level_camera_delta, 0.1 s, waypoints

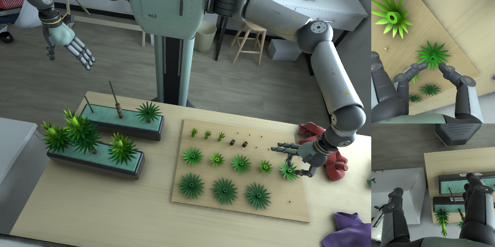R -392 552 627, 0 100 0, 99 0 -14, 126, tips 0 -75 145, 23 74 147, 0 74 147, -23 74 147. L 489 742 297, -12 99 -9, 56 -1 -83, 21, tips 0 21 145, 23 -102 129, 0 -18 146, -23 -102 129. Base. Camera 805, 7 84 55, 100 -8 0

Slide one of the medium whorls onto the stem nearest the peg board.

R499500500500500500500t500500500i500500500m500500500r500500500 L500522502500500500499t500500500i500501502m500501500r500500500 B501500500
